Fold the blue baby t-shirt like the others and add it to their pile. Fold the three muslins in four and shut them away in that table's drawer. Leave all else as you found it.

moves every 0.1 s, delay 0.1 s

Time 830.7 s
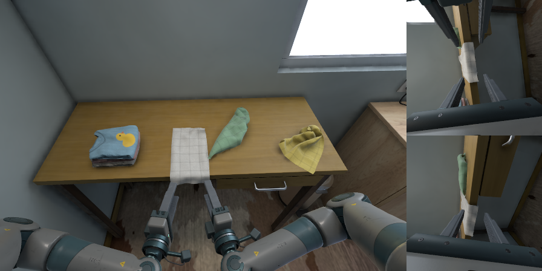C549 R495665330475525593501597474060e590633295 L466665328514526596501596474058e376631278 E497549

R499504512508500500496 L498504514508500501497
R498504519512500500500 L498504520512500501500
R498502522513500501500 L498502523514500500500
R497499522513500501500 L498500522513500500500
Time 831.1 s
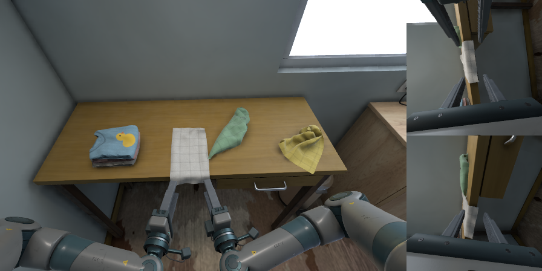C549 R495666333475518595501598482056e589633296 L466666332513519597501598481055e376631278 E497549

R497498520512500501500 L498498519512500501500e506499507
R497498514508500500500 L499498512508500501500
R499498507504500500494 L500498505504500500495
R500495501 L500495501
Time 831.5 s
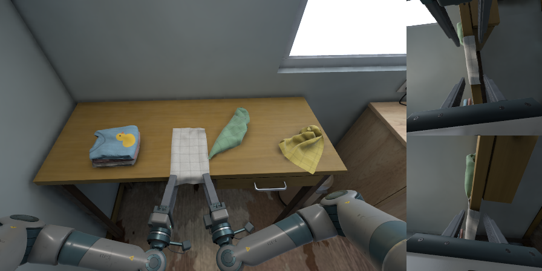C549 R494666340475504597500600496056e587634296 L465666338513505599500600495055e378631280 E497549

R500493499500500500494 L500492500500500500490
R500491496 L500490498
R500491493500500500494e500499503 L500490496500500500494
R501490491 L500490495
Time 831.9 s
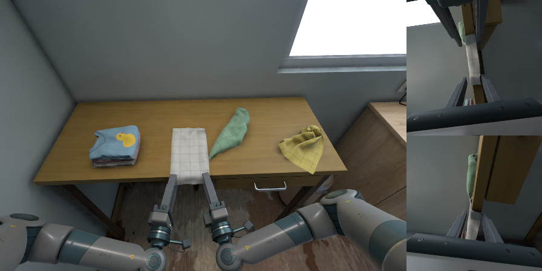C549 R494664341475503597500600497044e587633297 L465664339513504599500600496044e378631280 E497549

R501490492500500500494 L500490496501500500494
R501490497 L500491499
R500491502501500500496 L500492501500500500496
R500493505 L500494503
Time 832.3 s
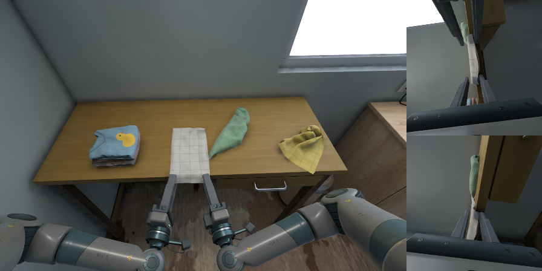C549 R494661338475504597500600496032e587633297 L465661338513503599500600497032e377630280 E497549

R500496506 L500496503500500500500
R500498504500500500500
hold
hold
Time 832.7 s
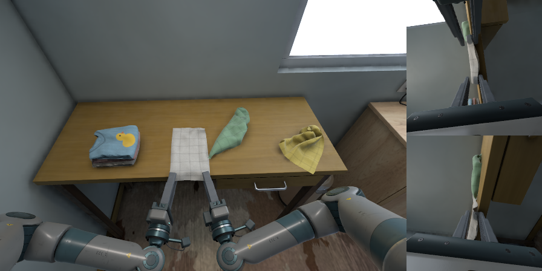C549 R494660340475503597501600497028e588632298 L465660339513504599500600496028e377630281 E497549

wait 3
R501499496 L500499496
R501499492 L501499493
R501498489 L501498490e501501499
R501498489 L501498489e501501499
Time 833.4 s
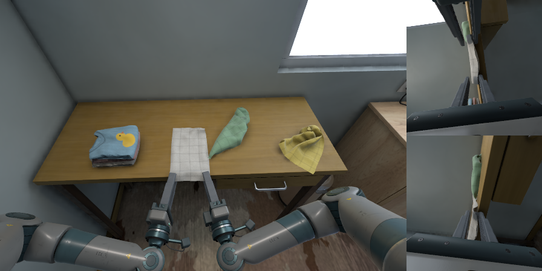C549 R494660340475503597501600497028e588632298 L465660338513504599500600496028e377630280 E497549

R501498490 L501498489e501501499
R501499490 L501499491
L500499494
L500499496
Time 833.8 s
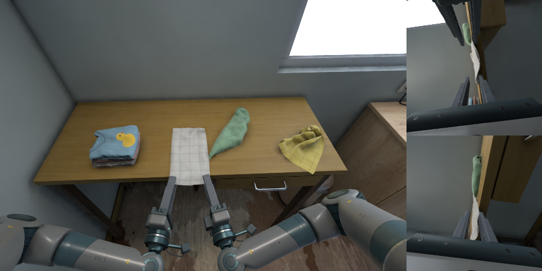C549 R494659336475503597501600497028e588633296 L465659335513504599500600496028e377630280 E497549

hold
hold
hold
R500499502 L500499502
R500500505500500500494 L500500505500500500494
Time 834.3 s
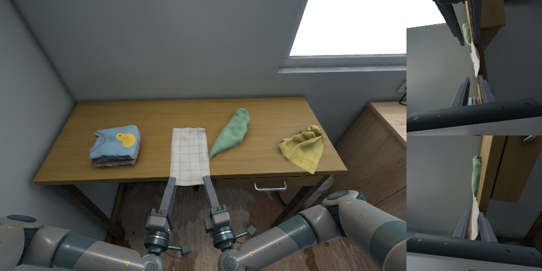C549 R494659336475503597501600497028e588633296 L465659334513504599500600496028e377631279 E497549

R500501507 L500501508
R500503507500500500490e498497506 L500503508500500500490
R500504505e498498504 L500504505
R500505502500500500488e498499502 L500504502500500500488
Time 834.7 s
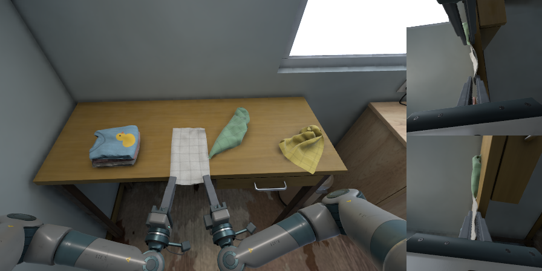C549 R494660338475503597500600497012e588633297 L465660337513504599500600496012e377630280 E497549

R500506500 L500505499
R500506498 L501506499
R500504498
R500502499 L500502499
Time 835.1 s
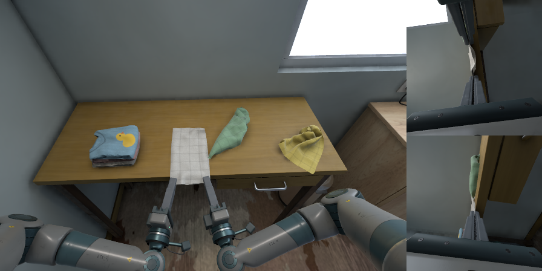C549 R494662339475503597500600497002e587633297 L465662337513504599500600496002e377631280 E497549

L500501499
hold
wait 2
R500499499497500500500 L500498499497500500500
R500497499495500500500 L500496500495500500500
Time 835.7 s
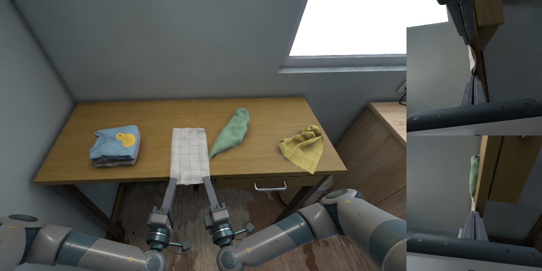C549 R494662339475502597500600498002e587633297 L465662337513503599500600497002e378631280 E497549

R500493500493500500500 L500493501493500500500
R500490501491500499500 L500490502492500500500
R500487502490500499500 L500487502490500500500
R500486503488500499500 L500485503489500500500e493487512
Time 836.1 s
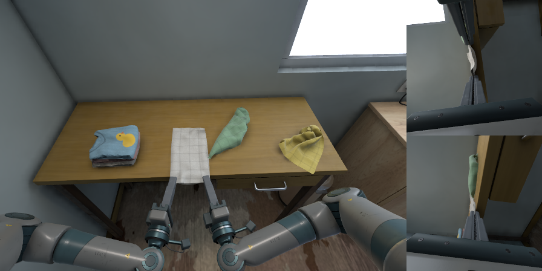C549 R494661339475510596501600490002e588632298 L465661338513510599501599490002e376629281 E497549

R500484504487500500500 L500484504487500499500e493484515
R500483506486500500500 L500483506486500499500
R499482507485500500500e503482518 L500483507484500499500
R499482508484500499500e501480520 L500482508484500499500
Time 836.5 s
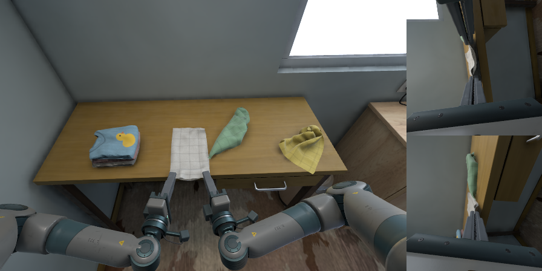C549 R494656340475524594501597475002e591628301 L465656339513525596501597475002e374624285 E497549

R499482508483500499500e501479521 L500482509483500499500
R500482509483500499500e501478521 L500482510483500500500
R500482510483500499500 L500482511483500500500
R499482512483500499500 L500482512483500499500
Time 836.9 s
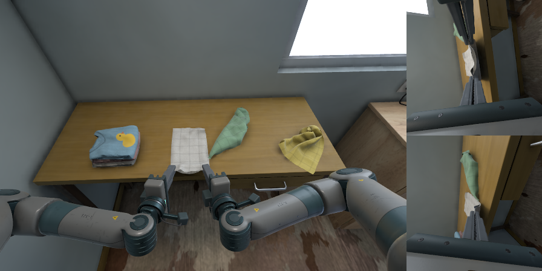C549 R493650344476542587502590457002e591621308 L465650343513543589502590456002e372617291 E497549

R499482514483500499500 L500482513483500499500
R499483515483500499500 L499483515483500499500
R499484516483500500500 L499484516483500499500
R499486517483500500500 L499486517483500499500
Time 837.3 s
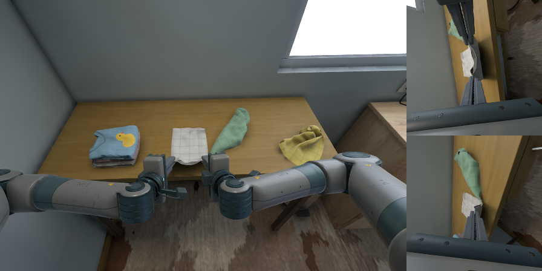C549 R493644348476559577503580439002e591613315 L465644347514560579503579439002e371608299 E497549

R499488518483500500500 L500488518483500499500
R499490519483500499500 L499489519483500499500
R499491520483500499500 L499490520483500499500
R498491522483500499500 L499491521483501499500e499469516
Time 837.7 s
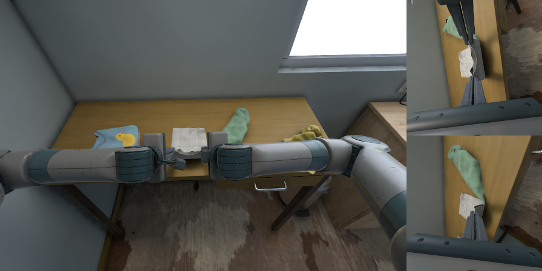C549 R493640355477574563504566425002e591604321 L464640354514574565503566425002e371598306 E497549

R498492523483500500500 L499493523483501499500
R498493524483500500500 L499493524483500499500
R499495524483500500500 L499495524483500499500
R499497524483500499500 L499496524483500499500
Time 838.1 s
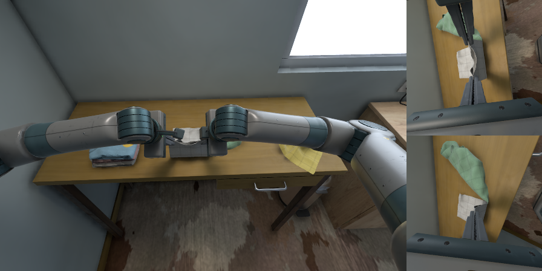C549 R492638363478585547504549413002e590596326 L464638362515586549503549413002e371588311 E497549

R499500524483500499500 L499500523483500499500
R498503523483500500500 L499503524483500499500
R498507523484500500500 L499508523483500499500
R498510524484501500500 L498510524484500499500
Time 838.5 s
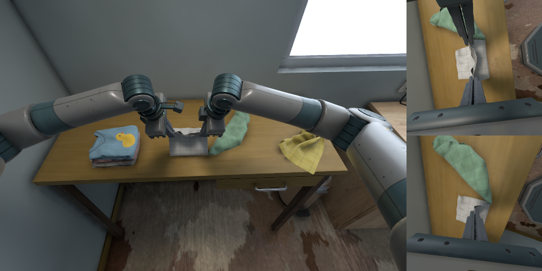C549 R492638371479594528505530405002e586590330 L463638370516594530504530405002e375583316 E497549

R498513523484500499500 L498513523484500499500
R498515523484500499500 L498515523484500499500
R498517522484500499500 L499517522484500500500
R499519521485501500500 L499519521485500500500
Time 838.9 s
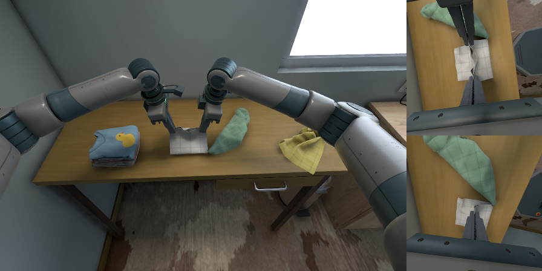C549 R491643380479597509505510401002e579588333 L463643379517598510504510401002e383582321 E497549

R500520519486501500500 L499520518486500500500
R500520516487500499500 L499520516487499500500
R499519513489500499500 L499519513489499500500
R499518511491500499500 L499518511491500500500
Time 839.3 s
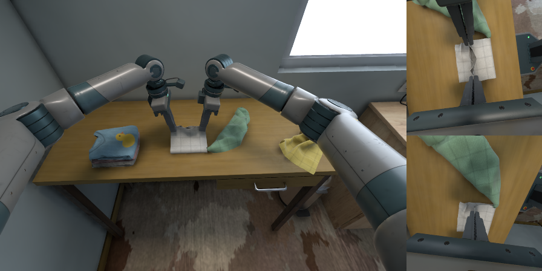C549 R490650387480597491504491400002e567588335 L462650386518598492504491400002e395583326 E497549

R499516510493500499500 L499516509493500500500
R500513508494500500500 L500513507494500500500
L500507504
R501503501 L501503501498500500500
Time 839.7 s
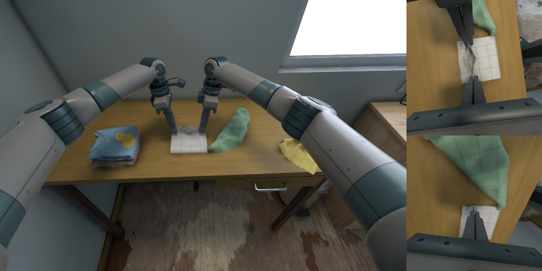C549 R490656391480596480505481402002e556587336 L462656389518597482504481402002e405584329 E497549

hold
hold
L500498499
hold
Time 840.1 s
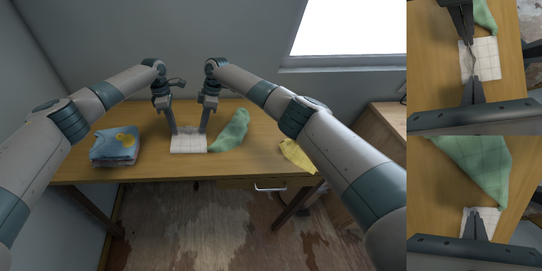C549 R490657391480596479505480402002e555587337 L462657390518596480504479402002e408584329 E497549

R500500499 L500500500
R500503500 L500503500
R500504502500500500520 L500504502500500500520
R500502505 L500502505
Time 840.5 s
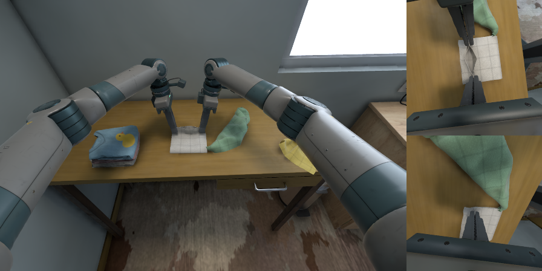C549 R490658392480596479505480402002e554588337 L462658391518596480504479402004e408584329 E497549

R500496507500500500514 L500497507500500500511
R500489508 L500490508
R500480506 L500481506
R500471504 L500471504
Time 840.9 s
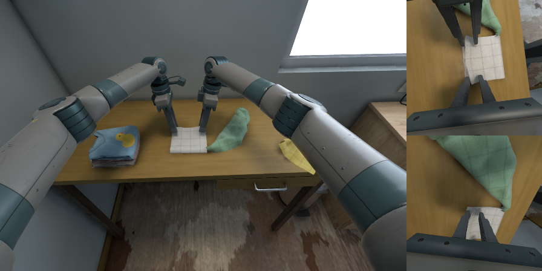C549 R490656394480596479505479402028e551586337 L462657393518596480504479402028e411583330 E497549

R506468502502500499500e507483504 L499468501503500500500
R515471500505500499500e525488503 L497470498506500500500e481487499
R525474497509500499503 L495474494509500501503e470491495
R533474494511500499500 L494474491511500501500e462492490
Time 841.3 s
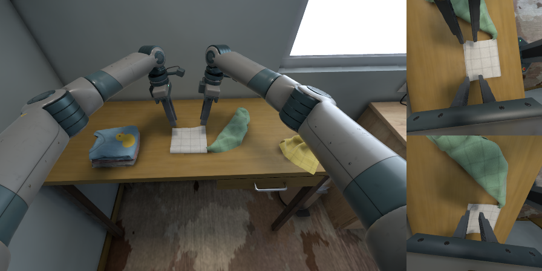C549 R493647395481597483504483402028e555581338 L461647394518597484504483402028e408578331 E497549

R538472493513500500500 L494472489513500501504
R540472493514500500500 L493471488514500500500
R538473493513500500500 L493473489513500500500
R534475494512500499500 L494476490512500500500
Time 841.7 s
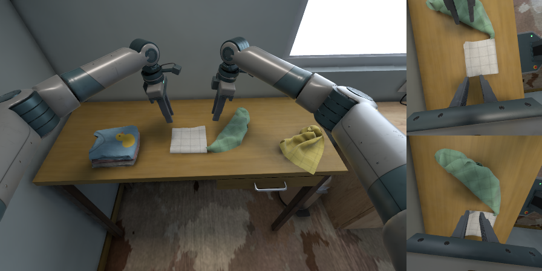C549 R505638394482598499504499400031e576580336 L459638391517599499504499400032e394576327 E497549

R526481496509500499500 L496481492509500500500
hold
hold
hold
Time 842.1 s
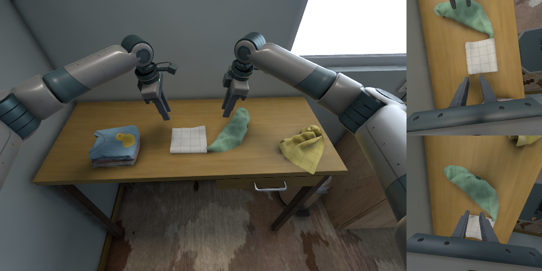C549 R513632393483598509504509401031e589579333 L457632389517598510504509400032e385574324 E497549

R501499499
hold
hold
hold
L500499498
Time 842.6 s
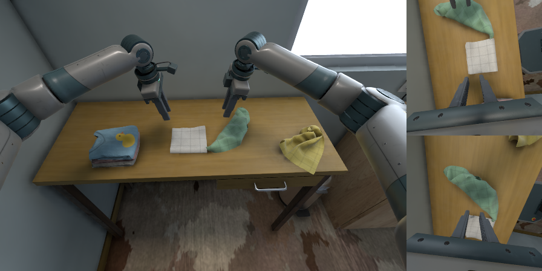C549 R514632393483598508504509400031e589579332 L457632389517598509504509400032e385574324 E497549

hold
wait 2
B500495500
B501486500
L502498499 B502475500
